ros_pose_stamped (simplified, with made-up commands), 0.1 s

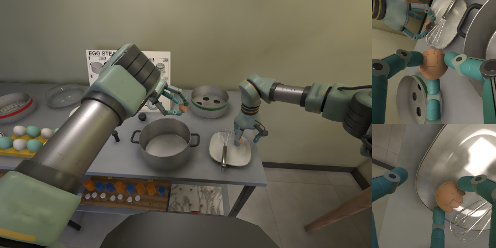R 571 -205 43, -4 -11 -99, 13 99 -11, 63, tips 0 -45 147, 28 26 145, -26 24 145. L 595 56 179, -15 -83 -54, -80 42 -42, 32, tips 0 23 146, 21 -12 146, -21 -13 146. Base. Head 4 44. Camera 110 5 566, 71 5 -70, 7 -100 0
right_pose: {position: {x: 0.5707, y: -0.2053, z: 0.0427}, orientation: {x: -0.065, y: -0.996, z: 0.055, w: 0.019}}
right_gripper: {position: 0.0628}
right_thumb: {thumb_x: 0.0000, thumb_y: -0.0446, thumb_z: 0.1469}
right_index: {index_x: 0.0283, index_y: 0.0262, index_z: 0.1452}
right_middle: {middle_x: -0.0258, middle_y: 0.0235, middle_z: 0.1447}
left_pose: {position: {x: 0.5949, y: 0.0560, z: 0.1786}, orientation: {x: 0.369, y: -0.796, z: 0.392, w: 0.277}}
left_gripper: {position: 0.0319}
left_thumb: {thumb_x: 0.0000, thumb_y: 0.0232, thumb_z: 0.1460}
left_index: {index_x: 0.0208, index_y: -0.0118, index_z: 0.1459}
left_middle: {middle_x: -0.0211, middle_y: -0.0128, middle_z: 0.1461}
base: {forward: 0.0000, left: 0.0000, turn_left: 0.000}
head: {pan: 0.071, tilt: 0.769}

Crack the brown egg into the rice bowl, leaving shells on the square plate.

right_pose: {position: {x: 0.5707, y: -0.2053, z: 0.0427}, orientation: {x: -0.065, y: -0.996, z: 0.056, w: 0.019}}
right_gripper: {position: 0.0646}
right_thumb: {thumb_x: 0.0000, thumb_y: -0.0447, thumb_z: 0.1469}
right_index: {index_x: 0.0313, index_y: 0.0253, index_z: 0.1462}
right_middle: {middle_x: -0.0298, middle_y: 0.0225, middle_z: 0.1457}
left_pose: {position: {x: 0.5949, y: 0.0562, z: 0.1785}, orientation: {x: 0.369, y: -0.796, z: 0.392, w: 0.277}}
left_gripper: {position: 0.0170}
left_thumb: {thumb_x: 0.0000, thumb_y: 0.0176, thumb_z: 0.1439}
left_index: {index_x: 0.0140, index_y: -0.0085, index_z: 0.1429}
left_middle: {middle_x: -0.0146, middle_y: -0.0091, middle_z: 0.1443}
